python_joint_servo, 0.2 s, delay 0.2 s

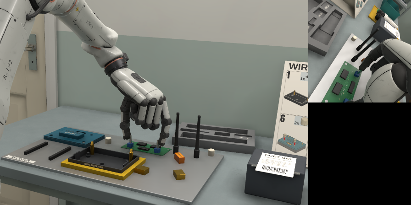R joints -4 33 80 -66 96 85, 676 -91 52, -1 -1 -100, -16 -99 1, 56, tips 21 13 177, 22 119 178, 9 62 91, -14 58 82, -31 58 74. Torso joints 371. Base. Camera -298 -369 396, 94 25 -24, 26 -96 4
arm.servo_j([-0.073, 0.575, 1.396, -1.146, 1.671, 1.485])
arm.gripper.move(0.056)
arm.move_thumb(0.021, 0.013, 0.177)
arm.move_index(0.022, 0.119, 0.178)
arm.move_middle(0.009, 0.062, 0.091)
arm.move_ring(-0.014, 0.058, 0.082)
arm.move_little(-0.031, 0.058, 0.074)
torso.move(0.371)
base.move(0.000, 0.000, 0.000)

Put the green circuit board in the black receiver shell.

arm.servo_j([-0.106, 0.443, 1.486, -1.165, 1.739, 1.455])
arm.gripper.move(0.042)
arm.move_thumb(0.021, 0.025, 0.177)
arm.move_index(0.022, 0.107, 0.178)
arm.move_middle(0.009, 0.064, 0.089)
arm.move_ring(-0.014, 0.060, 0.080)
arm.move_little(-0.031, 0.059, 0.072)
